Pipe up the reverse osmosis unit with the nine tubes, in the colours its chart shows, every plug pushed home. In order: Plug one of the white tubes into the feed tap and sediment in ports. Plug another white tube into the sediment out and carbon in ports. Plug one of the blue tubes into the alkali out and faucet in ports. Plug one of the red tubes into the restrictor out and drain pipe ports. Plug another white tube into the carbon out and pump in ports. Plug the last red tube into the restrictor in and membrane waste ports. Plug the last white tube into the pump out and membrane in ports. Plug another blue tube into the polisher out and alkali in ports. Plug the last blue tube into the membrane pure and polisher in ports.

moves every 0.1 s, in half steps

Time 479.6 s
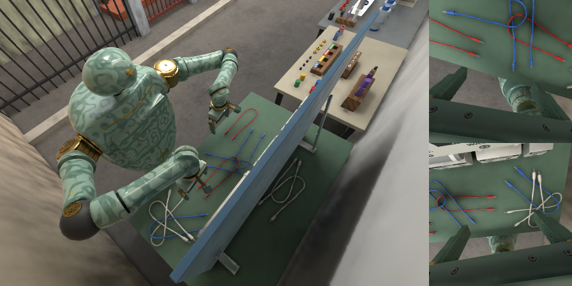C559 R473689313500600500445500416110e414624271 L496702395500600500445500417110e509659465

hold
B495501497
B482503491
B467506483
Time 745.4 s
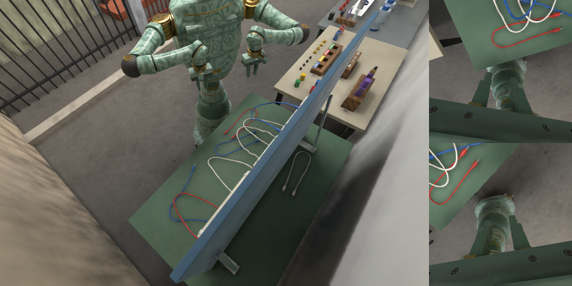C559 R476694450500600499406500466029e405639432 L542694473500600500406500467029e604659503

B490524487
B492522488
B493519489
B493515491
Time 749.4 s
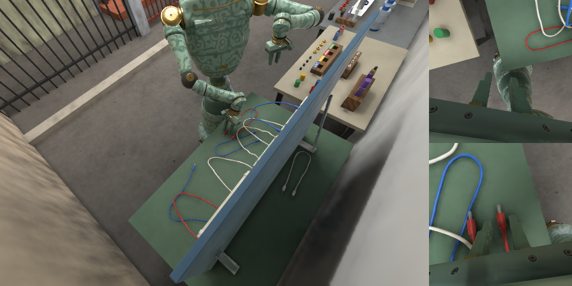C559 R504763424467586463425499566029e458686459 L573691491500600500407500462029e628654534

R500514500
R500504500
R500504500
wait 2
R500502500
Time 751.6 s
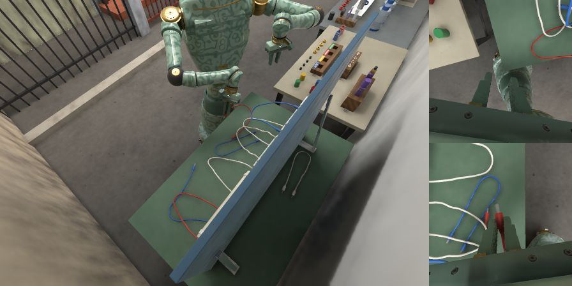C559 R505723429479586454409501542012e445670447 L573691491500600500407500462029e628654534

R508404516500470502500
R514402516502466502500
R516402514502464502500
R520402514500464502500
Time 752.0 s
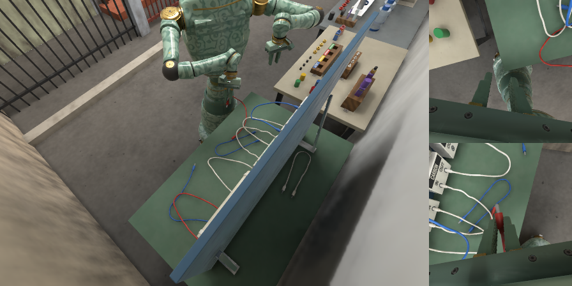C559 R508703432491587451402500518012e442657443 L573691491500600500407500462029e628654534

R522402514500464500500e496430488
R522404516500462500500e496434492
R520404516500462500500e496446496
R520404514500464500500e496456498
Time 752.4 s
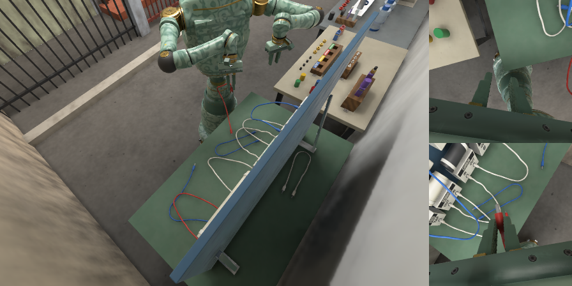C559 R513682435505586450400500490012e441644441 L573691491500600500407500462029e628655534

R520406512500464502500e502464500
R522408508500464502500
R522408506500464500500
R522410504500464500500
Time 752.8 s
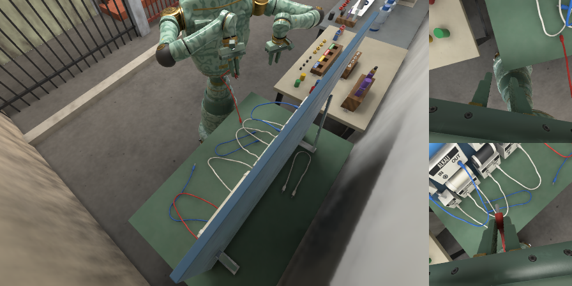C559 R517662436518587453407500464012e441636441 L573691491500600500407500462029e628654534

R522412504500464500500e508478502
R522412502500464500500e512482502
R522414502500464500500e516476504
R522412502498466500500e520470506
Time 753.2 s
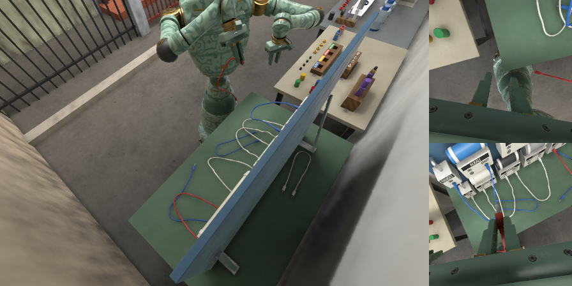C559 R522644436529587460420500441012e444631442 L573691491500600500407500462029e628655534

R520412502498466498500e524470508
R518424504500468498500e522476506
R516436502500474500500e520478508
R512456500500482500500
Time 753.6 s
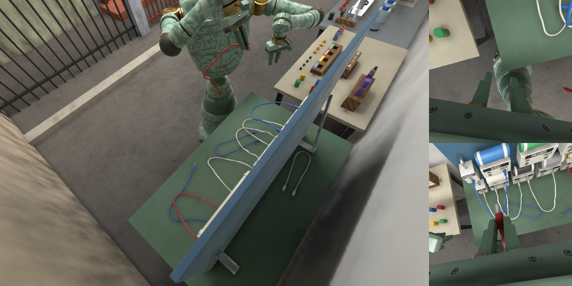C559 R526628436537587467434500425012e449625444 L573691491500600500407500462029e628655534

R508470500498488500500 L500498500
R502484502
hold
hold
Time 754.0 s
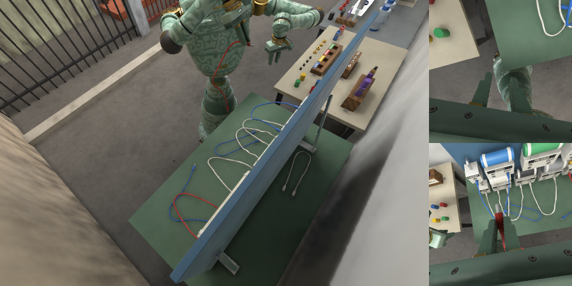C559 R527626436539587468437499422012e450623444 L573691491500600500407500462029e628654534

hold
hold
hold
hold
